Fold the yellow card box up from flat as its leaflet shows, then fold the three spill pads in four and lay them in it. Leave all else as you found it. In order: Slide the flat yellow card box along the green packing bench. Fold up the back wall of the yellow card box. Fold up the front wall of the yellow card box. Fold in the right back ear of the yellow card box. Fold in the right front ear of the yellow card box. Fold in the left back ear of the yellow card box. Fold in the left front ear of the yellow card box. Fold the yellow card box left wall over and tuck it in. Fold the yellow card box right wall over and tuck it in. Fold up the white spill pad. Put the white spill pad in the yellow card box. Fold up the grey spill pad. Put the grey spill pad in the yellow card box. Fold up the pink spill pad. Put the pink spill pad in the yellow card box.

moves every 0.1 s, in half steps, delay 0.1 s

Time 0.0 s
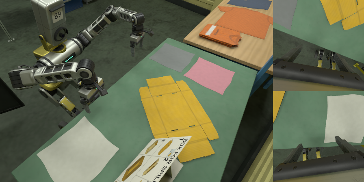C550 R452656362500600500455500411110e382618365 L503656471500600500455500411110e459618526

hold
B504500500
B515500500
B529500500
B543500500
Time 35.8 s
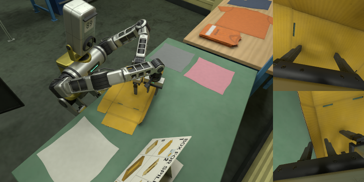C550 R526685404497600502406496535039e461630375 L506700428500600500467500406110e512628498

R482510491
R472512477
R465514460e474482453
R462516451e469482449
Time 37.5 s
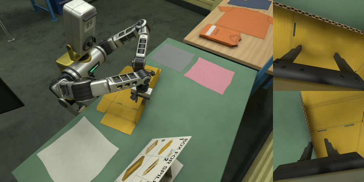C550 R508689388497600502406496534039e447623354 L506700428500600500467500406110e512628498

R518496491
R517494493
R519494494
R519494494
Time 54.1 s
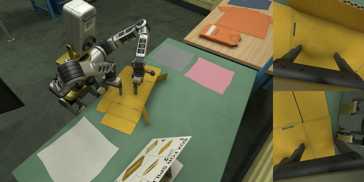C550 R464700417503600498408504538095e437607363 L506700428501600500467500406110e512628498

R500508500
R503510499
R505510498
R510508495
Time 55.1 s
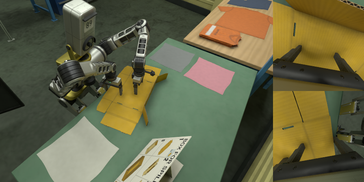C550 R465700417503600498408503538096e437607363 L506700428501600500467500406110e512628498

R515482495
R517468495497500490500
R518460496496500488500
R521458495495500485500
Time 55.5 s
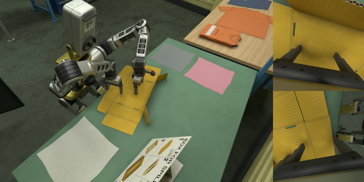C550 R466696417506600497408507538095e435606363 L506700428501600500467500406110e512628498

R515464495495500490500
R510478495498500493500
hold
hold
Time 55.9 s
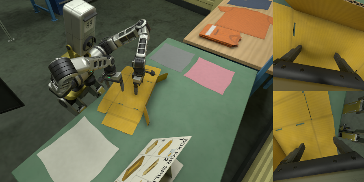C550 R469689416513599494408514537095e430603363 L506700428501600500467500406110e512628498

hold
R504502499 L502526501
R508502496 L506526500 B497500500
R513502494 L512526496 B494500500
R518500491 L517526493 B491500500
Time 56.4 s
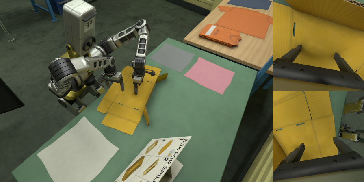C550 R469690416513599494408514537095e430603362 L506700428501600500467500406110e512628498

R523500489e504502501 L522526491 B489500500
R526502488 L525526490 B487500500
R526500488 L527526488 B486500500
R526502486 L527526488 B485500500
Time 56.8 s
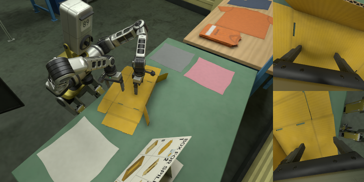C550 R469690416513599494408514537095e427604364 L506700428501600500467500406110e509629498

R528502487 L527526490 B485500500
R526502488 L524526492 B487500500
R522500491 L520526492 B489500500
R518502491 L515526495 B491500500
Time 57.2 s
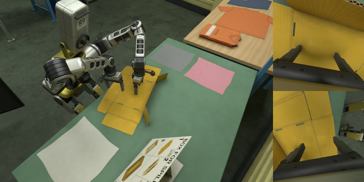C550 R469690416513599494408514537095e423606365 L506700428501600500467500406110e504630499

R513502494 L510526497 B494500500
L504526499 B497500500
hold
L499528502
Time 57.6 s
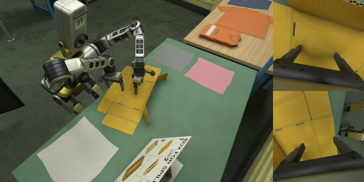C550 R468690416513599494408514537095e421607366 L506700428501600500467500406110e502631499

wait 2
R509498475501490504503
R517494453502480507505 L501526504
R521494452504476508500 L502508513499494504500
R523496466504476508500 L505490527499488504500
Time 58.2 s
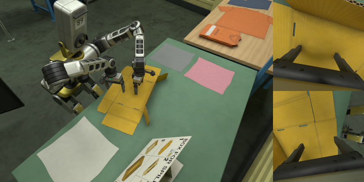C550 R470689411511599496406511531100e421609361 L506700428501600500467500406110e502631499

R524498479500476506500 L513482547499482502500
R524500485499476504500 L512480557499480502500
R524502492499474502500 L505490551499476502500
R522502491501474503503 L500496536500474500497
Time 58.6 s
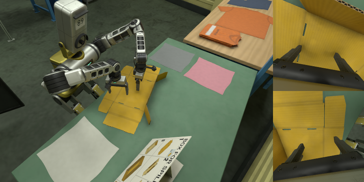C550 R475688405507600499401507513100e422615356 L508697437499600500478499402110e501631508

R521502488501476504500 L495496526502472501500
R522504491499476504500 L494496523502472501500e491490520
R522504493499476504500 L494498523500474500500e489490519
R520502492499476502500 L492498523500474500500
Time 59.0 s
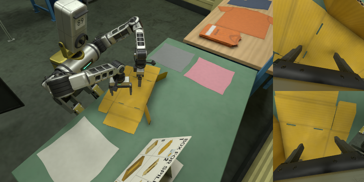C550 R480689403504600500400504495103e426618355 L508696443499600500498500400107e499630514

R517502493499476502500 L491498520500474500500
R517504495499474504503e513508505 L491498518500472500500
R517504495501474504500 L490500518502472501500
R515504495501476504500 L488500515502474501500
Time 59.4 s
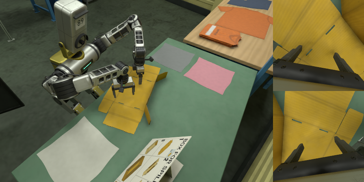C550 R484689402502600500403502476105e429621356 L506695448499600499518500402107e497629519

R514504496499476502500 L486500514500474500500
R513502498499476502500 L485500514500472500500
R513504498500474500500 L483500513500472500500
R513504498500474500500 L481500510500474500500
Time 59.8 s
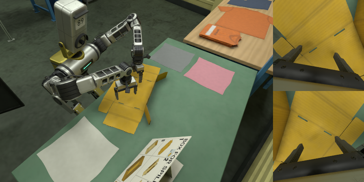C550 R487689401500600500409500459106e432624356 L503695451499600500538500407107e496628522

R513504500500476500500 L477500511498474499500
R514504503500476500500 L473500512497474497500e486488514
R514506503500476500500 L467500510497474497500
R513506505500474500500 L462500510497474497500
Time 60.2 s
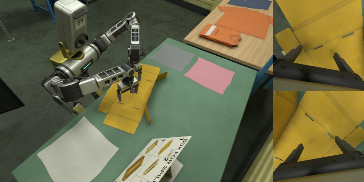C550 R490690401500600500418500442106e434626356 L498695453500600498555498417107e493627525

R513506505500474500500 L461502509497474497500
R514506507500476500503 L461502509497474497497
R514508509500476500500 L459502509497472497500
R512510508500474500500 L461502509497472497500
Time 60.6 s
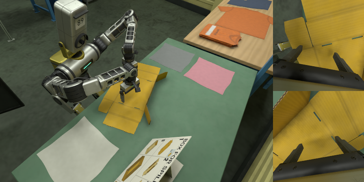C550 R493692402499600500430500428109e437629358 L490695455504600496570495429104e491624528

R512510508500474500500e509504510 L464502506497474497500e485482501
R513512511500476500500 L468502506497474497500
R511512512500476500500 L475504504497474497500
R510516514501476498500 L482506502497474497500
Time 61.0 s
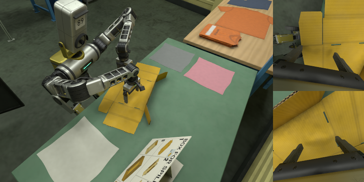C550 R495694404499600500445500416109e439630360 L482696457508600495583491445104e488621528

R509524518501474498500 L492512499496474494500e503498492
R508532520500476500500 L499516497496476492500e510506491
R506524513500486500500 L501512498498486495500e509508493
L500504500
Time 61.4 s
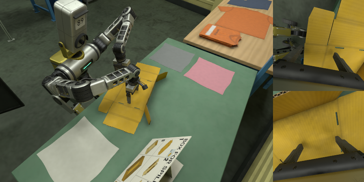C550 R497699408500600500462500408109e442634362 L480698457513599494591486462104e488620527

hold
R500500500500500500500
hold
R500506500
R498512499
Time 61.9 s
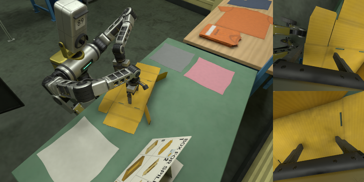C550 R497700408500600500464500407109e443635362 L480699457514599494592485464104e489621527

R498516499
R498520499
R498524499
hold
R498526499
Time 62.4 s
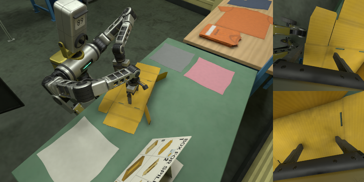C550 R498700408501600500464500407109e443635362 L480699457514599494592485464104e489621527

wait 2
L503500497
R498528499 L506502494502498501500
L504510495
L503518497
L507514498
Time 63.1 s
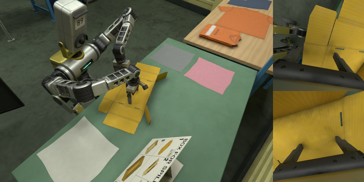C550 R498700408501600500464500407109e443635362 L480699456514599495592485464104e489621525

L511506498
L512502496
L510500495
L510500495
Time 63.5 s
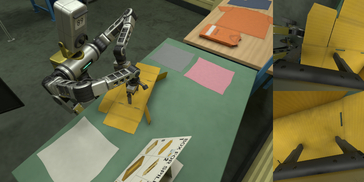C550 R498700408501600500464500407109e443635362 L481701456513599495592486464105e490622524

L510500495499500497500
R498528499
hold
L508498494
L509492499499498497500
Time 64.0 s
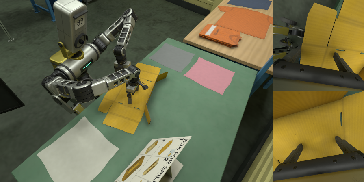C550 R498700408501600500463500407109e443635362 L482701456513599495592486464105e490622524

L510482501499496497500
L513474500
L513472498
L515470495498500499500
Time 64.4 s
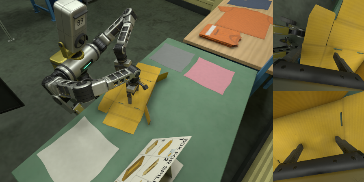C550 R498700408501600500463500407109e443635362 L483698457514599495593485466105e489621526

L517470493
L518470491
L520472492e491490501
L520476490
